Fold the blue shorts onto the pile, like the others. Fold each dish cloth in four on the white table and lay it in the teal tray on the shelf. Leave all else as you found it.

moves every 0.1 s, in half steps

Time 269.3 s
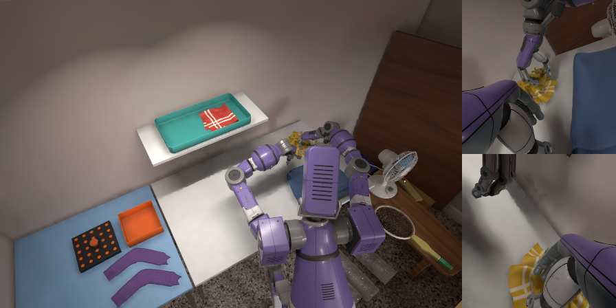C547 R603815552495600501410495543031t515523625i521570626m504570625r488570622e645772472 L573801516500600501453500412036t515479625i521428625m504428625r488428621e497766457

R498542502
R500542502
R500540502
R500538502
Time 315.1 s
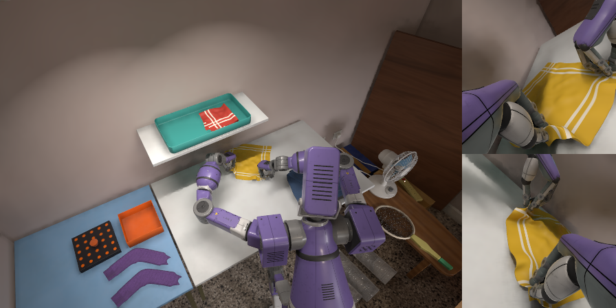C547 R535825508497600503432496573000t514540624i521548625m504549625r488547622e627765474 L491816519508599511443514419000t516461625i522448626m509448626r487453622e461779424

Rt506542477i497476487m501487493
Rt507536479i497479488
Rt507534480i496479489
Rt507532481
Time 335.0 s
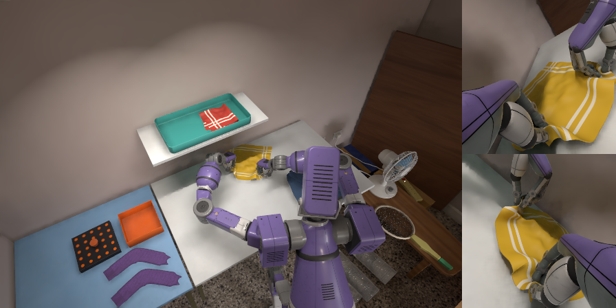C547 R535825511497600503437495578004t516539622i521558624m504559624r487558622e625766475 L491816519508599511443514419000t516461625i522448626m509448626r487453622e461779424

Ri500498500
hold
Rm500499500
Rt500502500r500499500
hold
Ri500498500m500499500
Rt500505499i500497499m500497500r500499500
Rt501511496i500493498m501495499r500499500
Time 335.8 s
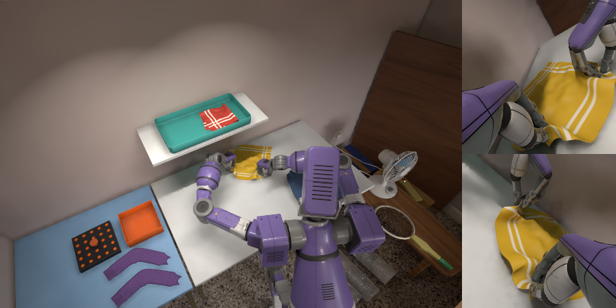C547 R535825511497600503437495578000t516542622i521556624m504557624r487555622e625766475 L491816519508599511443514419000t516461625i522448626m509448626r487453622e461779424

Rt501513495i499492497r500498500
Ri499491497m500496499
Rt501512495r500498500
Ri500490497m500497499
Rt502513495m500497499
Rm500496499r500499500
Rt502514495r500499500
Rt502514494i499490496r500498500
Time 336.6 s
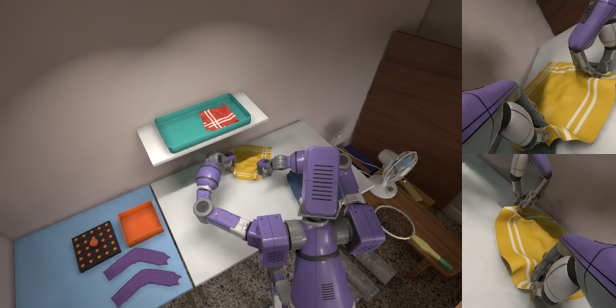C547 R535825511497600503437495578000t516543622i522555625m504554624r487552622e625766475 L491816519508599511443514419000t516461625i522448626m509448626r487453622e461779424

Ri499489496m501496498
Rt502514494m501495498
R500498500
R500492500t502515494r500499500
R500486500
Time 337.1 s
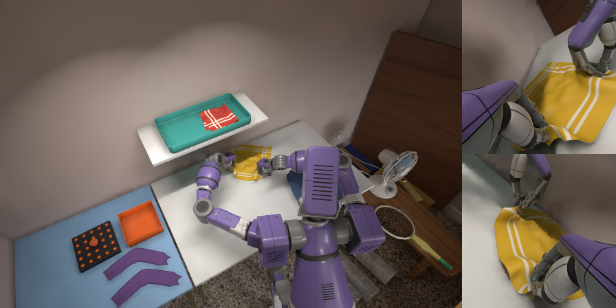C547 R535824511497600503437495578000t516543622i522554625m504553624r487551622e625766475 L491816519508599511443514419000t516461625i522448626m509448626r487453622e461779424

R500484500e502482498
R500482500i498489496e500482498
R500482500m500495498
R500484500
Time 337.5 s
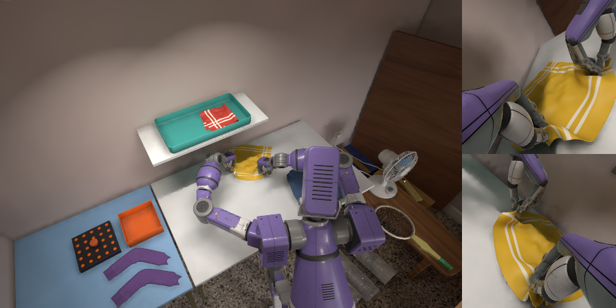C547 R535821511497600503437495578000t516545622i521553625m504553624r487550622e625763474 L491816519508599511443514419000t516461625i522448626m509448626r487453622e461779424

R500486500r500499500
R500488500
hold
Rm501495498
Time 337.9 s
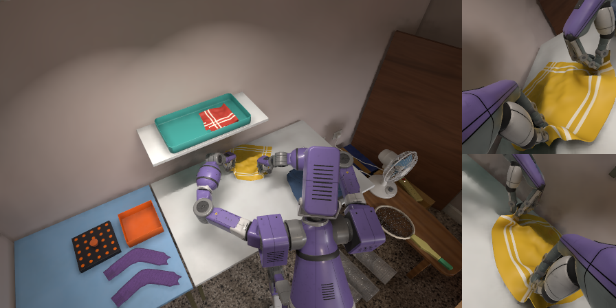C547 R535819511497600503437495578000t515546622i521553625m504553625r487549622e625762474 L491816519508599511443514419000t516461625i522448626m509448626r487453622e461779424

Ri499490496
hold
hold
hold
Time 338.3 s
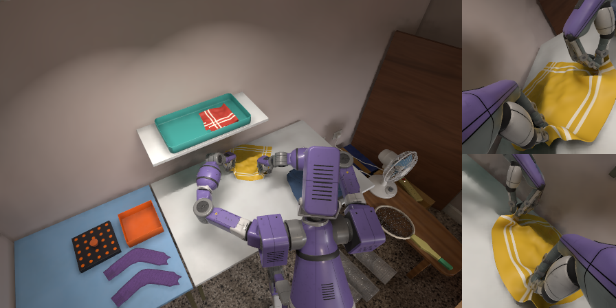C547 R535819511497600503437495578000t515545622i521553625m505553625r487549622e625762474 L491816519508599511443514419000t516461625i522448626m509448626r487453622e461779424

Rt502513494
hold
hold
hold
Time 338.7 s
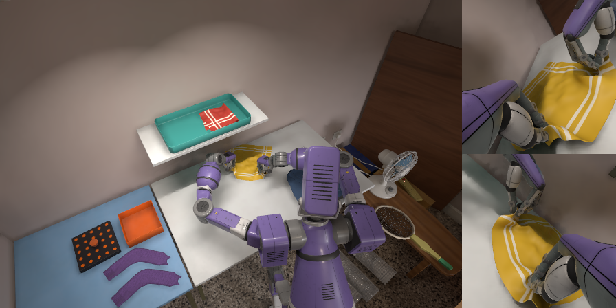C547 R535819511497600503437495578000t515545622i521553625m505553625r487549622e625762474 L491816519508599511443514419000t516461625i522448626m509448626r487453622e461779424

hold
hold
hold
hold
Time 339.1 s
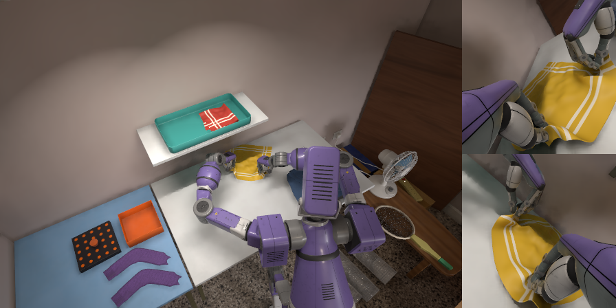C547 R535819511497600503437495578000t515546622i521553625m505553625r487549622e625762474 L491816519508599511443514419000t516461625i522448626m509448626r487453622e461779424

hold
hold
hold
hold
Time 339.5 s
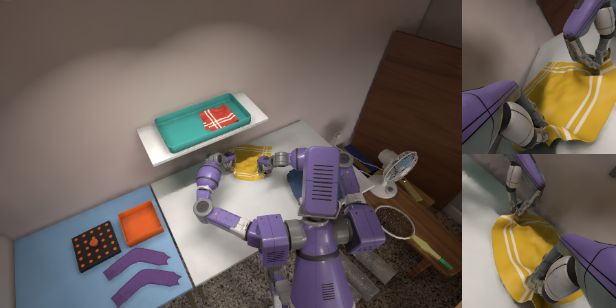C547 R535819511497600503437495578000t515546621i521553625m505553625r487549622e625762474 L491816519508599511443514419000t516461625i522448626m509448626r487453622e461779424

hold
hold
hold
hold
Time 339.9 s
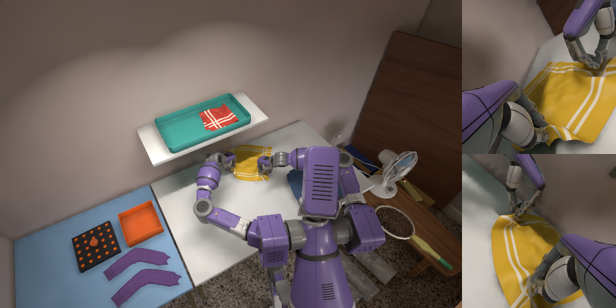C547 R535819511497600503437495578000t514546621i521553625m505551624r487549622e625762474 L491816519508599511443514419000t516461625i522448626m509448626r487453622e461779424

Rt503512495i499489496
hold
R498500498r500502500 L498500496
R493500492502494500500m500497498 L489500483500494500500
R487498485502488500500t503513495i500488495 L479500465498488500500
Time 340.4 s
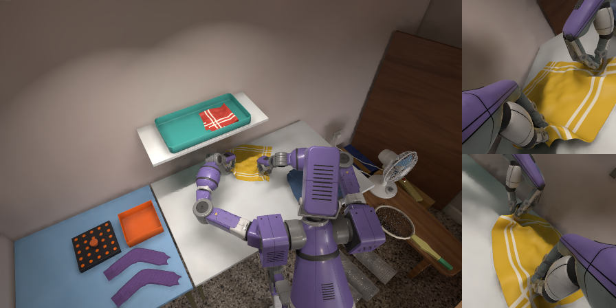C547 R534819510497600504436495577000t514546621i520554625m505551624r487550622e625762474 L491816518508599512444514418000t516461625i522448626m509448626r487453622e460779422

R484496479500486500500t502510496i500490496m500497499 L475500456498484500500
R482496479500486500500t501500499i500496498m499500500 L473500454498484502500
R483498481500486500500t500495501i500499500m499501501 L475500456498484502500
R481498481500486500500 L475500456498484500500
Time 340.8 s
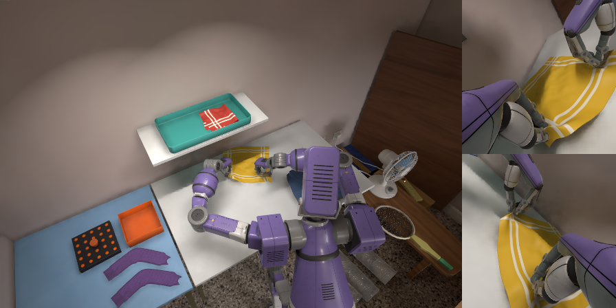C547 R531818507496600504430495571000t514545622i521553625m504551624r487551622e624762474 L486816510506599511452513413000t516461625i522448626m509448626r487453622e455777411

R483498481500486500500 L475500456498484500500
R483498481500488500500 L475498456498486500500
R481498481500488502500t502507498i499495498m501498499 L475498456498486500500
R479496481500486502500t502515494i499491496m501496498 L475500454498484500500
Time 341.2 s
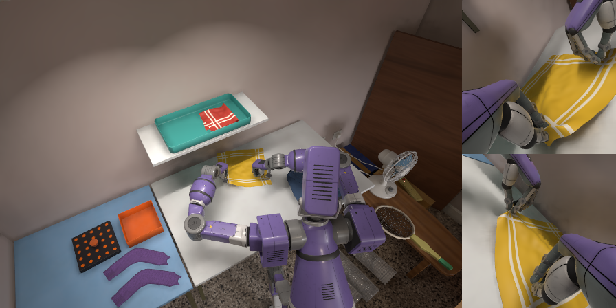C547 R527817502496600504423494563000t514543622i521553625m504552625r487551622e622763474 L480816499504599511464512408000t516461625i522448626m509448626r487453622e453775400

R479498481498486500500t503517493i499490495m501495497 L475500454496484500500
R481498481498486500500t502507497i500494498m500498499 L477500454496484500500
R481498481500486500500t501497501i500499500m500501500e488496499 L477500454498484500500
R479496481500486500500t501496501i500501500e484496499 L477500454498484500500
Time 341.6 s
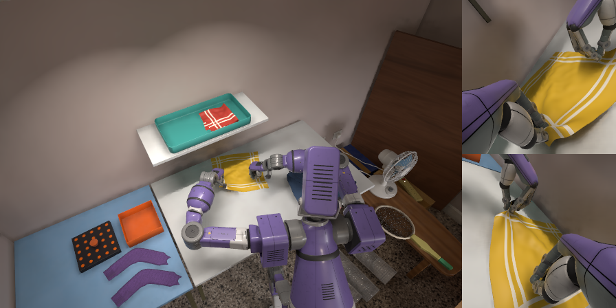C547 R523817499495600502417495556000t514545622i522553625m504551624r487551622e620763474 L475816491503599510473510404000t515461625i522448626m509448626r487453622e451773389

R477496482500486500500t500497501e482500499 L476500452498486500500
R479498483500486500500i500499500m500499500e484504499 L479500453498486500500
R479496483500486500500t501503499i500497499e486498497 L479500453498484500500i496526487
R477498482500486500500t502511496i499493498m500496499 L479500453498484500500
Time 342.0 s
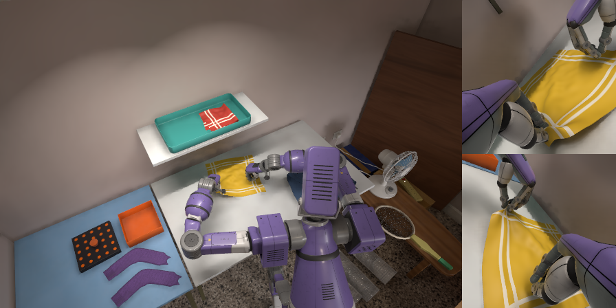C547 R518816495495600502411495546000t514542623i522553625m504552625r487551622e616763474 L470816480501600509486509401000t515461625i522449626m509448626r487453622e452770378

R475498482500486500500t503517493i499490496m500495498 L479500453498484500500e507492451
R475498484500486500500t501509497i499495498m500498499 L481500453496484500500
R475496482500486500500t500498501i500499500m500501500 L481500453496484500500
R477498484500486500500t500496501i499500500 L483500455498486500500
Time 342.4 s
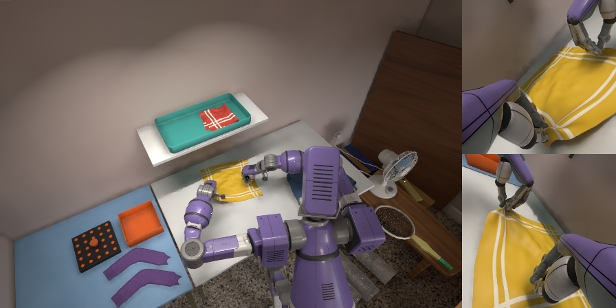C547 R513816491495600502407495536000t514544622i522553625m504551625r487551622e612764473 L466816470500600507497507400000t515462625i521449626m509448626r487453622e454768368

R485498489 L488500473500492500500
L495500488
Rt501500500
Rt502508497i500495498m500498499
Rt502515494i499491496m500496498
L500500502
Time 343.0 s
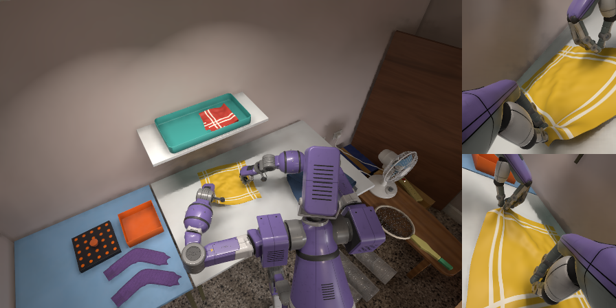C547 R511815489495600501406495533000t514544622i521552625m504551624r487551622e610764473 L464816466500600507501507400000t515462625i521449626m509448626r487453622e455767364

R504502502t501504499i500497499m500499500 L502500504
R508502503t501497501i500501500m500501500 L506500506 B499502502
R513500507500502500500 L511500509 B499503504
R515498509 L515500511 B498504505
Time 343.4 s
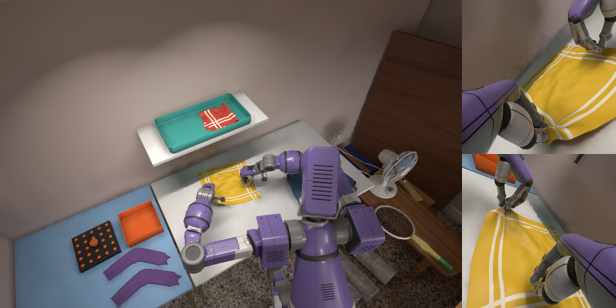C547 R511816489495600501406495533000t514543622i521553625m504552624r487551622e611765473 L464816466500600507501507400000t515462625i521449626m509448626r487453622e454767365

R521500513500502500500i500499500 L519500515500502500500 B498505506
R527500514500502500500t501503499i500497499m501499500 L523500518500504500500 B497507507
R529500516500504500500t502511496i500492497m501497499 L528500522500504500500 B497508509
R531500516500504500500t503517493i499489496m501495498 L530500524500504500500 B497509510
